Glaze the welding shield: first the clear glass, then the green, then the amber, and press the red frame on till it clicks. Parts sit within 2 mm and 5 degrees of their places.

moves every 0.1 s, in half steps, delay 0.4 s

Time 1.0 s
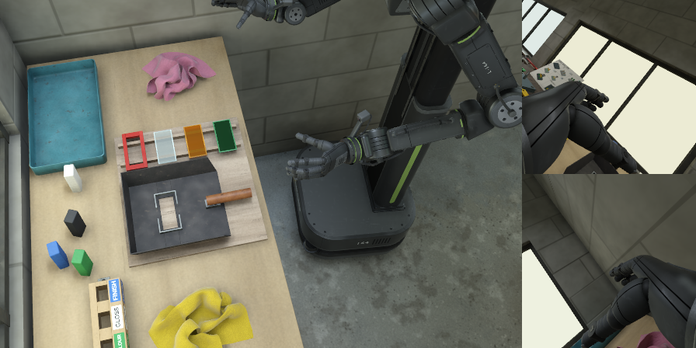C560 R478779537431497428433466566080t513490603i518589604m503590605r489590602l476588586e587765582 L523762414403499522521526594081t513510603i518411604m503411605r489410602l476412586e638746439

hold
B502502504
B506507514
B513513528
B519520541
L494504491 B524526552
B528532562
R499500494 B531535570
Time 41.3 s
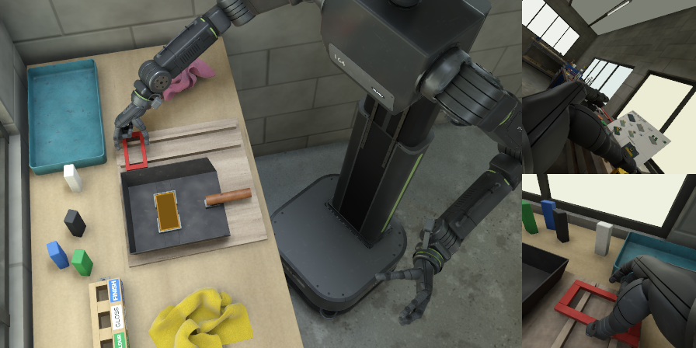C560 R416823454513586450403500476045t512500604i512579605m505537562r491534555l482533550e487759525 L572776336407499464465526590081t513510603i518411604m503411605r489410602l476412586e654761422

hold
R501498498
hold
hold
R503500500
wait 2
R502512501
R502524501
R503530500
R503526500
R503516500
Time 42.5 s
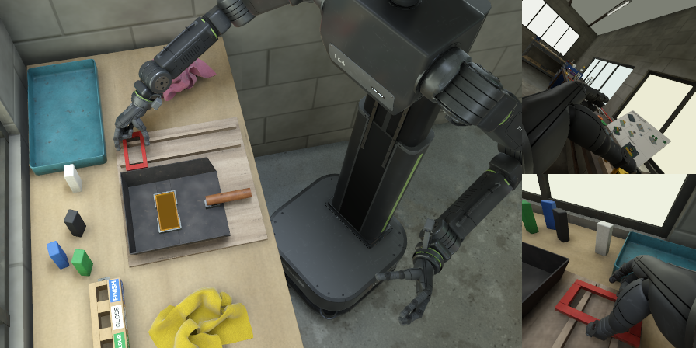C560 R416823454513586450403500476045t512500604i512579605m505537562r491534555l482533550e487759525 L572776336407499464465526590081t513510603i518411604m503411605r489410602l476412586e654761422

R502510501t500503500i500497500
Rt500505500i500495500
Rt500505500i500495500
Rt500505500i500495500
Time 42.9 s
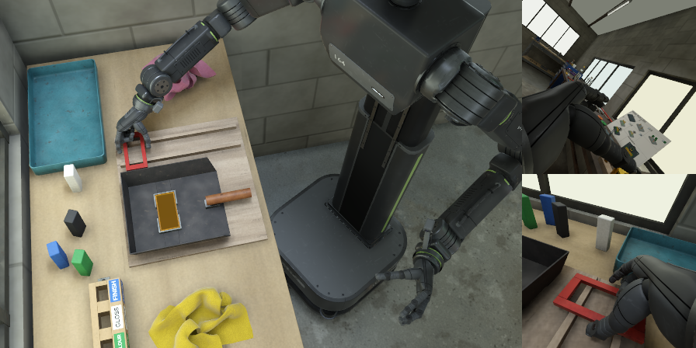C560 R416828454513586450403500476045t512500604i512579605m505537562r491534555l482533550e488761523 L572776336407499464465526590081t513510603i518411604m503411605r489410602l476412586e654761422

Rt500501500i500498500
Rt501506500i501494500m500500499r500500499l500500499
Rt501510500i501489500m500500497r500500497l501500498
Rt501512500i501488500
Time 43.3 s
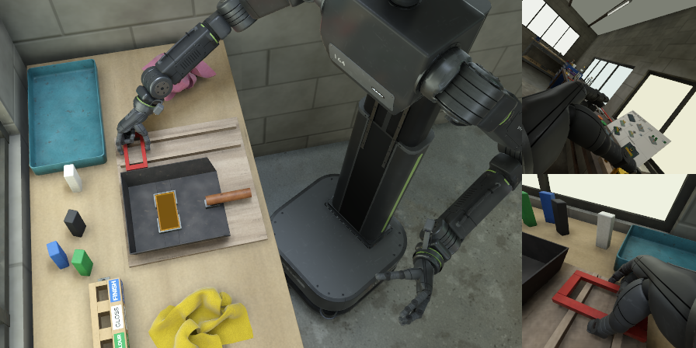C560 R416829454513586450403500476037t512505604i512573605m505537562r491534555l482533550e488761522 L572777336407499464465526590081t513510603i518411604m503411605r489410602l476412586e654761422

Rt500513500i500487500m500500497l501500498
Ri501487499m500500497r500500498l501500498
Rr500500498
R500492500t501513499m500500497r500500498l500500498
R500480500
R502460497m500500498r500500498l500500498
R509440492
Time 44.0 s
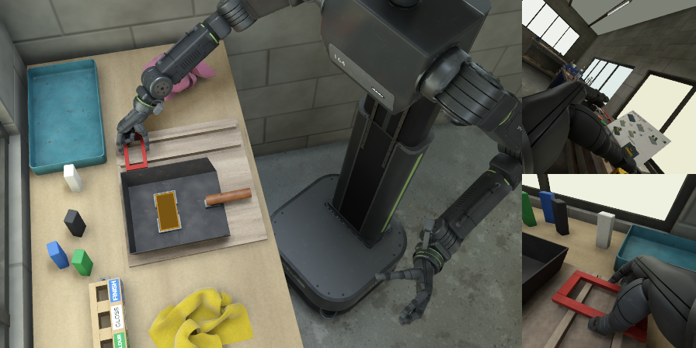C560 R416829454513586450403500476036t512506605i512572605m505537557r492534552l483533547e488761522 L572776336407499464465526590081t513510603i518411604m503411605r489410602l476412586e654761422

R522432471m500501498r500501498l500501498
R540440440
R556456412
R566476395502500501500r500501499l500501499
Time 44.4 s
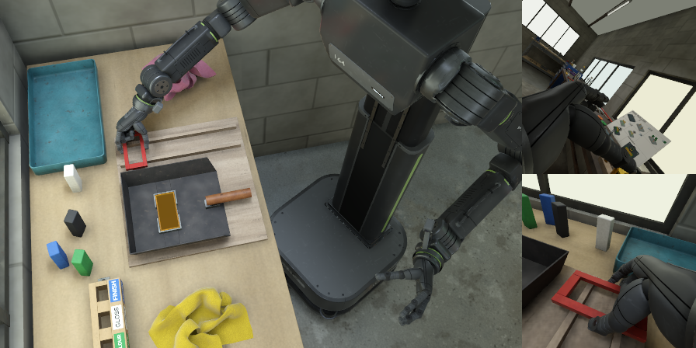C560 R416825454513586450403500476036t513506604i513572605m505537555r492534550l482533545e488760525 L572777336407499464465526590081t513510603i518411604m503411605r489410602l476412586e654761422

R571488386
R572496384502500501500
R574502385502500501500
R571510388r500501499
